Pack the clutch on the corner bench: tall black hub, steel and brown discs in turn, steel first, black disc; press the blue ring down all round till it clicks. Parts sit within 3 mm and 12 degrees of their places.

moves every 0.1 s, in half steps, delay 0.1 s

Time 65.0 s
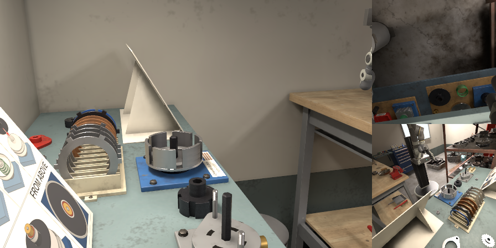C516 R603531413500600500497500400152t500408676i530590678m500590678r470590678e696437391

hold
B502500500
B509500499
B518500497
B527500495
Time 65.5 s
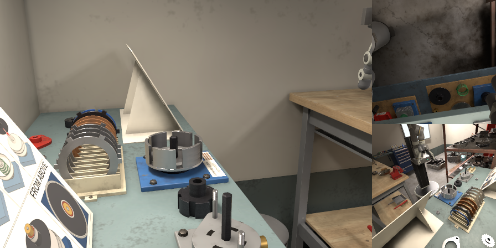C516 R599530414500600500496500400152t500408676i530590678m500590678r470590678e692437391

B536500494
B543500493
B549500491
B555499490
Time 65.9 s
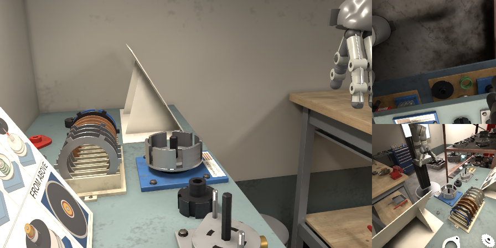C516 R581531417500600500494500400152t500408676i530590678m500590678r470590678e674437393

B560499490
B564499491
B567499491
B568499490
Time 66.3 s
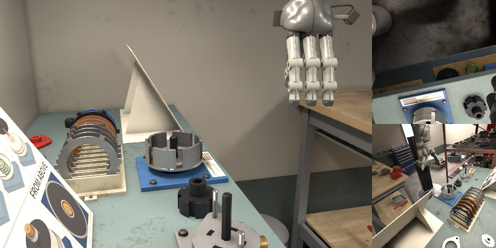C516 R554531424500600500491500400152t500408676i530590678m500590678r470590678e646437396

B567499490
B566499490
B564500491
B561500491
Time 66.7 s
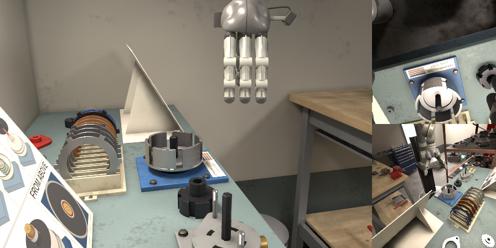C516 R523531432500600500488500401152t500408676i530590678m500590678r470590678e617437401

B556499490
B550499491
B543500494
B536500496
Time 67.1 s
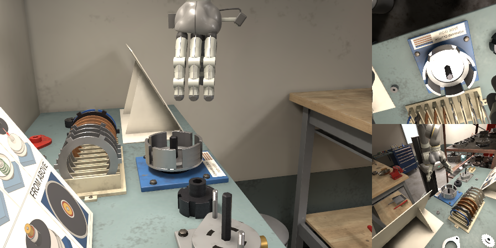C516 R503531439500600500485500401152t500408676i530590678m500590678r470590678e595437405

B529500495
B520500496
B510500498
hold
